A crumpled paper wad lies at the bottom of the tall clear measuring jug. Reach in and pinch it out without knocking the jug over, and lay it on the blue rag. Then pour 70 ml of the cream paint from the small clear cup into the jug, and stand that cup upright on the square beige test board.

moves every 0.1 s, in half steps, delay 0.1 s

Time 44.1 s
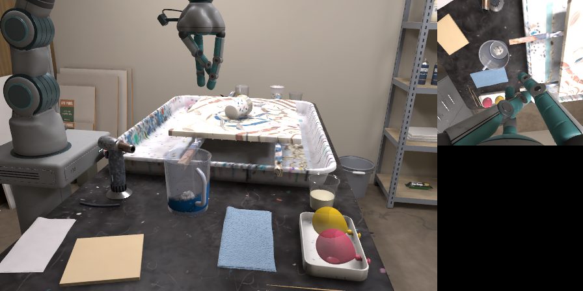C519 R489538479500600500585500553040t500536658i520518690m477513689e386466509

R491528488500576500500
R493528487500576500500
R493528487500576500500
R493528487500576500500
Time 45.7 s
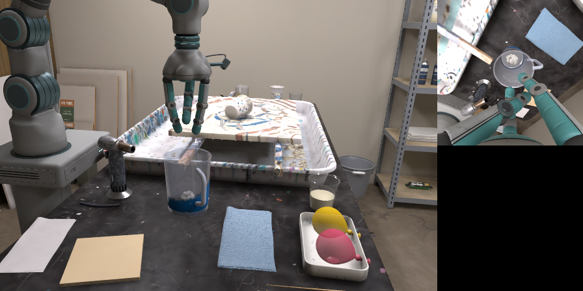C519 R481563467500600500478500402040t500536658i520518690m477513689e386467507

R493520492497556500500
R497508498498524499500
hold
R500500500500500500500
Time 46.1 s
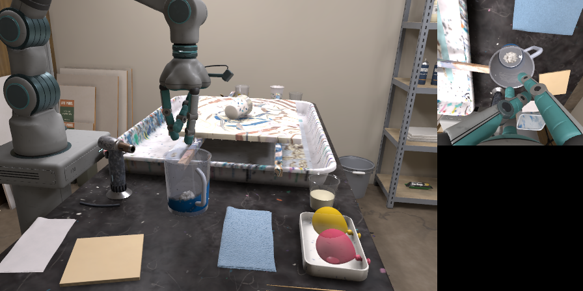C519 R480567466500600499448499415040t500536658i520518690m477513689e386467507

R500500500
R501524498
R503560500
R503584500
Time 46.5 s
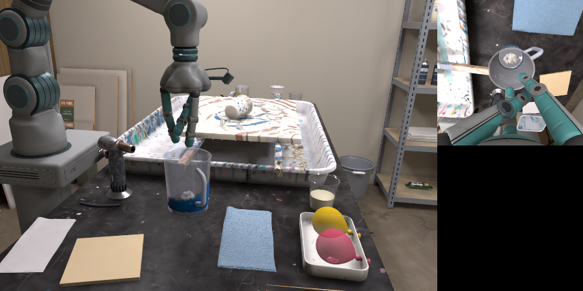C519 R481573466499600499448499415040t500536658i520518690m477513689e388468506

R504586501501500498500
R503588500
R503586500
R502576501
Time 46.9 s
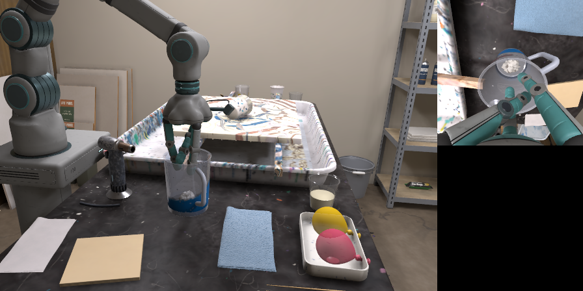C519 R482590466499600500448499415040t500536658i520518690m477513689e393471505

R502558501
R500544500
R500536500
R500532500
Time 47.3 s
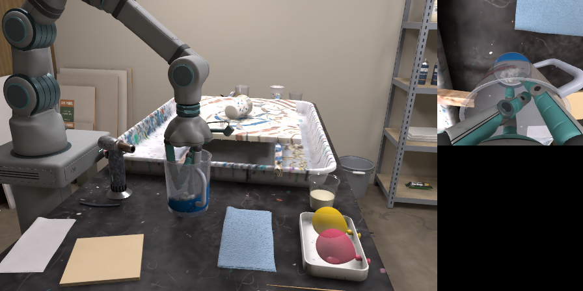C519 R482604466500600500448500415040t500536658i520518690m477513689e400475503

R500532500
R500524500
Rt500498501
hold
